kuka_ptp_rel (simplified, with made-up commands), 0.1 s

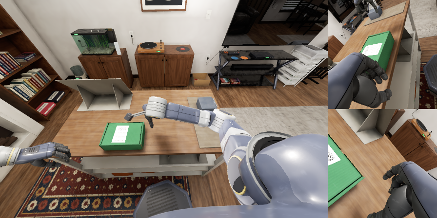R joints 27 56 -78 110 27 -95 62, 443 -41 1002, 0 0 -100, 100 9 0, 55, tips 15 -1 125, 15 94 126, 6 44 74, -10 40 66, -21 39 60. L joints 87 59 -74 79 103 -101 -74, 343 376 973, -12 -18 -98, -32 94 -14, 19, tips 15 -30 125, 21 -63 125, 4 -63 125, -12 -64 122, -28 -66 109. Torso joints 635. Base. Head -16 50. Camera 80 -20 1496, 63 -18 -76, -28 -96 0

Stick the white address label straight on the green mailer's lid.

END
